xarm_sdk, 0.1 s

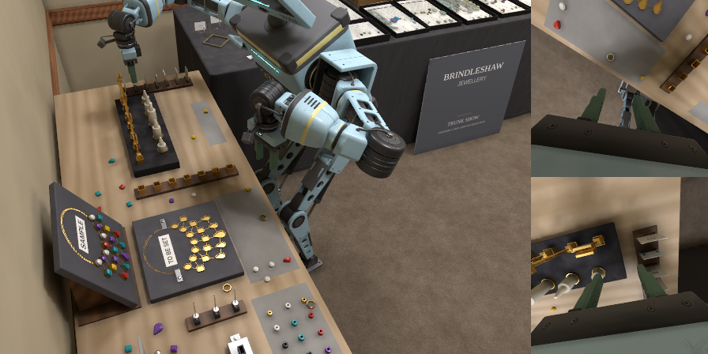R 490 -419 125, 0 0 -100, -19 -98 0, 61. L 348 307 182, -1 0 -100, 16 -99 0, 48. Base. Camera 875 1131 1033, -39 -62 -68, -85 52 2
right.set_servo_cartesian([489.5, -418.8, 124.7, -179.9, 0.0, -10.9])
right.set_gripper_position(469)
left.set_servo_cartesian([348.0, 307.1, 182.3, 180.0, 0.5, 9.4])
left.set_gripper_position(368)
base.move(0.0, 0.0, 0.0)

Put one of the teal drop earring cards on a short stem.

right.set_servo_cartesian([499.9, -468.6, 116.7, -180.1, -0.5, -10.4])
left.set_servo_cartesian([348.1, 307.2, 182.3, 180.0, 0.5, 9.4])
base.move(0.0, -0.1, 0.0)
